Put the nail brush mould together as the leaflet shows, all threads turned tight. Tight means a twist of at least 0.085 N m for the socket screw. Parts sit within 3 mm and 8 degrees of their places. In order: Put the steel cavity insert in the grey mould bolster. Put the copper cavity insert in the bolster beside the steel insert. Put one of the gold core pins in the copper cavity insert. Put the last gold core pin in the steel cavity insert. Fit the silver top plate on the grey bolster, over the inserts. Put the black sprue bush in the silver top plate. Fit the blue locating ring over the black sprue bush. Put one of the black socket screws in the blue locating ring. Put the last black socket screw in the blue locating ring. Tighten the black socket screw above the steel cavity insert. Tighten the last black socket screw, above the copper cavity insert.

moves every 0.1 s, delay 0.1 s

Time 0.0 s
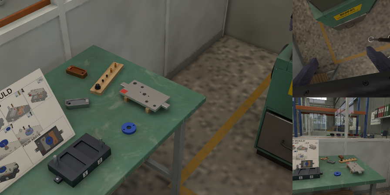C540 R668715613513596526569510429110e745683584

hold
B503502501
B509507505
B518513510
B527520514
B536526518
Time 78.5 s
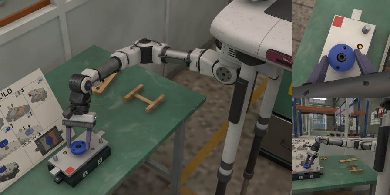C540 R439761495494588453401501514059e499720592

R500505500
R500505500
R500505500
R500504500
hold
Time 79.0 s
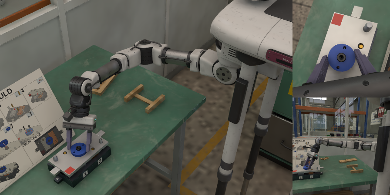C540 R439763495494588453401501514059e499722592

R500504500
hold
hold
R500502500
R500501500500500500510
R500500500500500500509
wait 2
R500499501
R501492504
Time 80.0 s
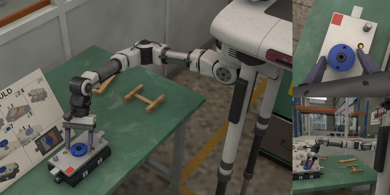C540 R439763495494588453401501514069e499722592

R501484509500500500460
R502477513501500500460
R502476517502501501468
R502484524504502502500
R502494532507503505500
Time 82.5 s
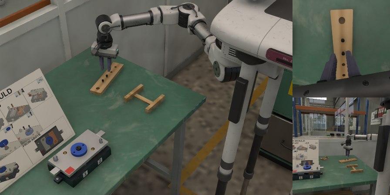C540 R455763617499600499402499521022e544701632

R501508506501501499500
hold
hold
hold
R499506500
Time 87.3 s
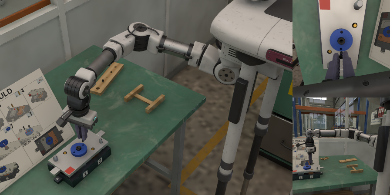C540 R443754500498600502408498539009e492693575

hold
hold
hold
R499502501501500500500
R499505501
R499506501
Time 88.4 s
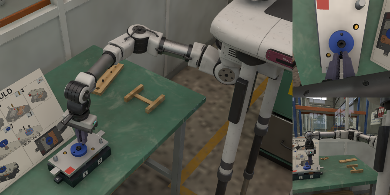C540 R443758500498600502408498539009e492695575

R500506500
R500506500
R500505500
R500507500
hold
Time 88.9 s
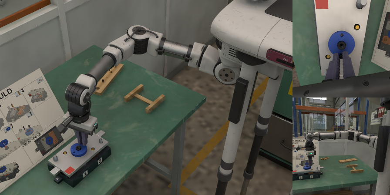C540 R443760500498600502408497539009e492696575

R500501500
hold
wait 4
R500500500
R500498500
hold
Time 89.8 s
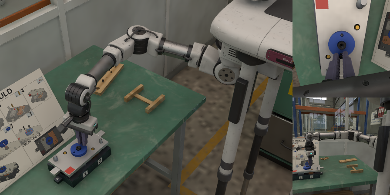C540 R443760500498600502408498539009e492696575

hold
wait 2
R500502500
R500504500
R500505500
R500506500
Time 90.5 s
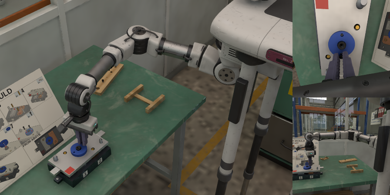C540 R443760500498600502408498539009e492696575

R500507500
hold
R500501500
hold
hold
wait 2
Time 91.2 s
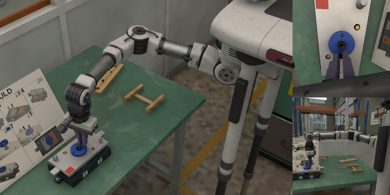C540 R443760500498600502408497539009e492696575

hold
hold
R500502500
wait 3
R500502499
R499502500
hold
R499502501
R500502501
R500502502
R501502501
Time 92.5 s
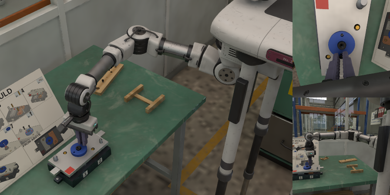C540 R443760500498600502408498539009e492696575

R501503501501501499500
R501502500
hold
R501500500
R501501500
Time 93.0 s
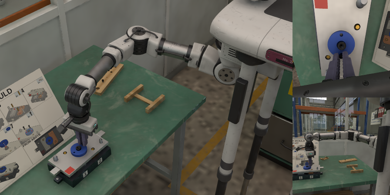C540 R443761500499600503408498540009e492696575

R501502500
R500503500
R500503500499500500500
hold
hold
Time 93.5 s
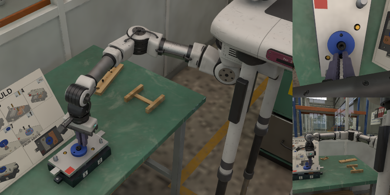C540 R443761500498600502408498540008e492697575

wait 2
R500502500
R500502500500499500500
hold
R501502500500500500500
hold
R500502499
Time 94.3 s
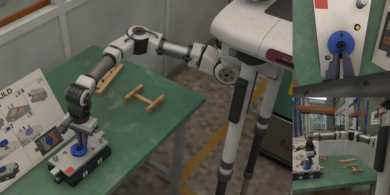C540 R443761500498600502408498539008e492697575

hold
R499502499
R499502500
hold
R499502501
hold
R499502502
R500502502
R501502501
hold
R501502502
R502502501
R502502500
hold
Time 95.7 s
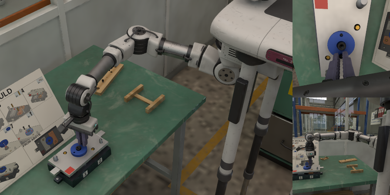C540 R443761500498600502408497539008e492697575

R501502499
hold
R500502499
R499502499
R498502500
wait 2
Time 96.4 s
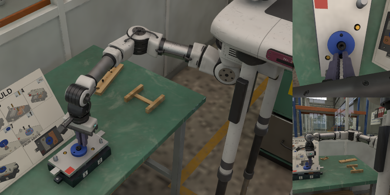C540 R443761500498600502408498539008e492697575

R499502500
R500500500500500500500
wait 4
R499501500500500500510
hold
hold
hold
R500500500
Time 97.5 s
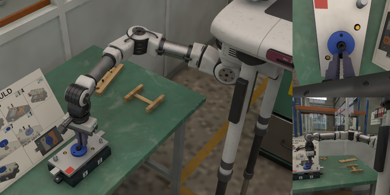C540 R443761500499600502408498539015e492697575

hold
R500495500
R500488500
R501481501500500500504
R501476505
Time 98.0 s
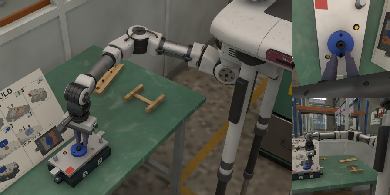C540 R443758500498600502408498539018e492694575

R501478512499500501500
R501487520499500504500
R500496529498500508500
R499501539496499513500
R498504548496499519500
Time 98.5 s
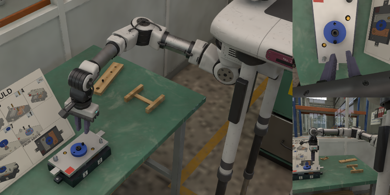C540 R443750508492600500408493539022e496691584

R498505555497500525500
R499505558499500525500
R501505560502500518500
R502506561504500511500
R503507562506501504500
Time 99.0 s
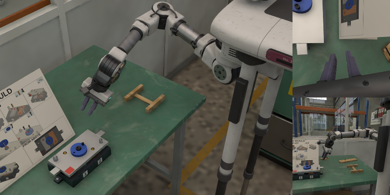C540 R442752537455589497417459539022e518690614

R504507562507502500500
R505507561507502499500
R506507562506502496500
R507508562504502489500
R508508560501501482500e514501507
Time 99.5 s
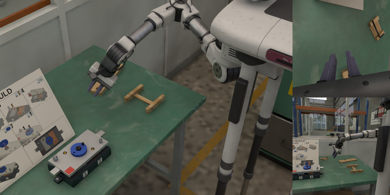C540 R445757574455589508418455536022e539689628

R509508558498501476500e504505503
R510508554495500475500
R509507547494500478500
R507508539496500484500
R505511530498500491500
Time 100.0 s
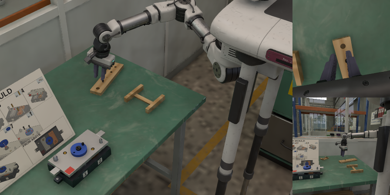C540 R449760600491600503408490538022e539692629

R503514522499500496500
R501514514499500498500
R500511508
hold
hold
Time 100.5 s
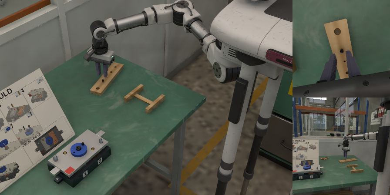C540 R451767611500600499407501538022e538696629

hold
R500500500
hold
R500505500
R500511501501500500500
R500514501
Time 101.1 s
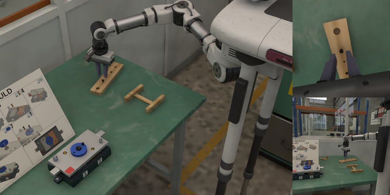C540 R451769611500600500408500538022e538697629

R500513500
R501510500
R500508500
R500505500
hold
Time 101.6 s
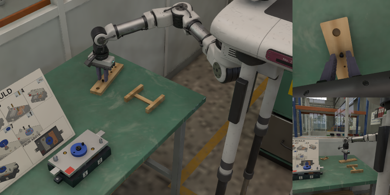C540 R451774611500600500408500538022e538700629

hold
R500500500500500500478
hold
hold
hold
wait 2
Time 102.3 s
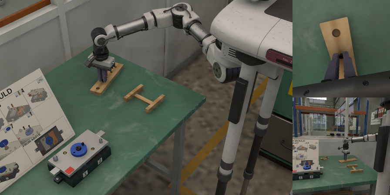C540 R451775611500600500407500538010e538700629

hold
hold
R500492500
R500484499
R500478497
R499478493
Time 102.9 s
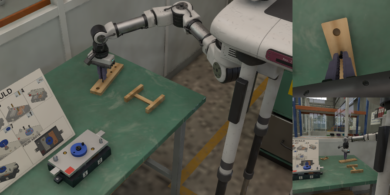C540 R451769610500600500407500538009e538697629

R498482483
R496488470
R494492458
R493494449
R493494443500500501500
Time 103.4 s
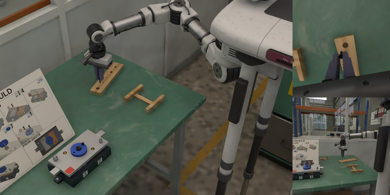C540 R449762593500600501407500538009e532693625

R493494440
R492493439
R492493439
R492493439
R492494439500501500500
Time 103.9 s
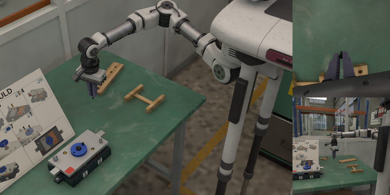C540 R445759561500600501407499538009e517690613

R492494440
R493493440
R492493439
R492493439
R492493439
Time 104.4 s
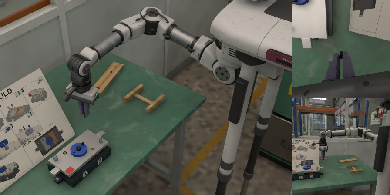C540 R440755528500600502408499539009e501688593

R493493440
R493493442
R493494445500501501500
R494497453
R495501462
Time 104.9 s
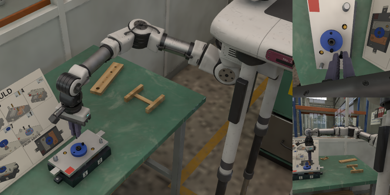C540 R437752501500600503408499540009e493688573

R496506475
R498509487
R499507495
hold
hold
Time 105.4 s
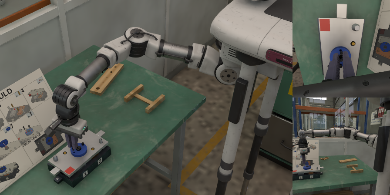C540 R436755491499600502408498540009e490691562

hold
R501501501
R501503500
R501505500
R501505500
R500505500
R500505500
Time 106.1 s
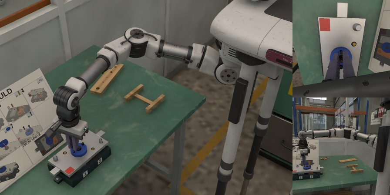C540 R436757491499600502408498540009e490692562

R500506500
R499506501
R499505500
R500505500
R501506500
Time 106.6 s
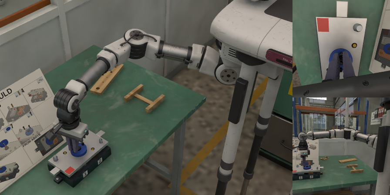C540 R436760491499600502408498540009e489693563

R500506500
R500505500
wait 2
R500501500
R500500500500499500510
R500500500500499500506
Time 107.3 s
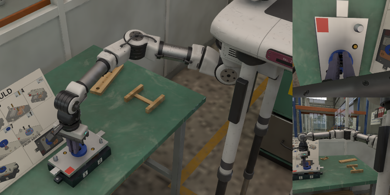C540 R436761491499600502408498540009e489694563

R500500500500500500500
hold
hold
hold
R500500499500497500500
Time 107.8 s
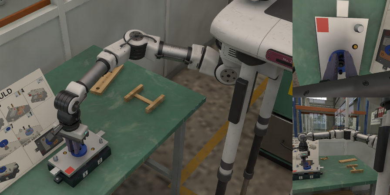C540 R436761491499600502408498539015e489694563

R500500497499484500500
R500501495498469499500
R500501496499462499500
R501500498500463500485
R501500500501476500500
